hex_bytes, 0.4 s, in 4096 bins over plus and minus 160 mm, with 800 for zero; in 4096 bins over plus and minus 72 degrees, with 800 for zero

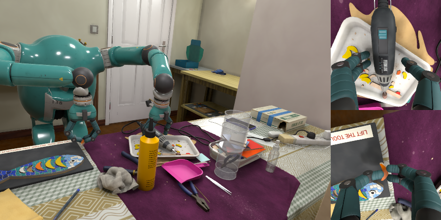R -255 412 767, 1 100 -1, 88 -1 47, 5, tips 0 -13 130, 12 9 131, -12 9 131. L 11 405 867, -1 97 22, 76 -13 63, 70, tips 0 44 145, 12 -43 147, -12 -43 147. Base. Camera 450, 3 32 95, 99 -11 0

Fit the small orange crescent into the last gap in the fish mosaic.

6C66217BD8117F9C60FFE8008008008008008008008008007F7801668800800800714800800800800800800800800800800800800
